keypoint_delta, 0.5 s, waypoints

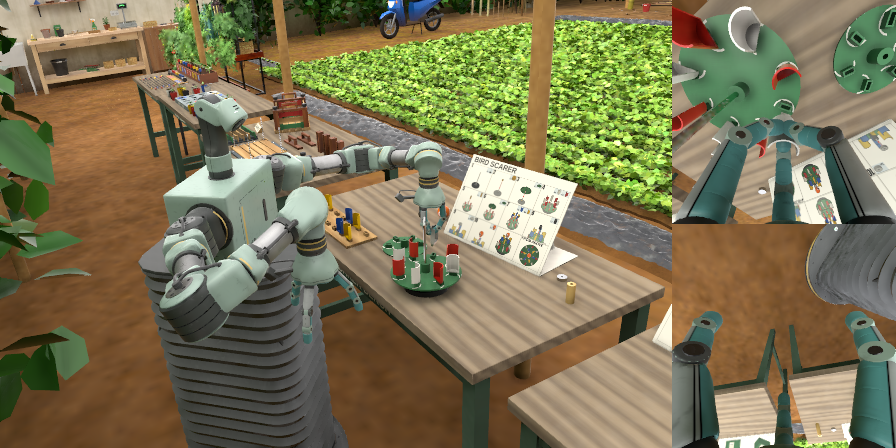R -91 664 999, 1 100 0, 28 0 96, 142, tips 0 -82 147, 71 41 147, -71 41 147. L 224 790 1603, 0 100 0, -44 0 90, 0, tips 0 6 145, 6 -3 145, -8 -5 146. Base. Camera 942, -4 42 91, 100 9 0

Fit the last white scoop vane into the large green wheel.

R500500500499500499499500499 L497558499497500516513500490t499483489i478512483m524511483 B500500500
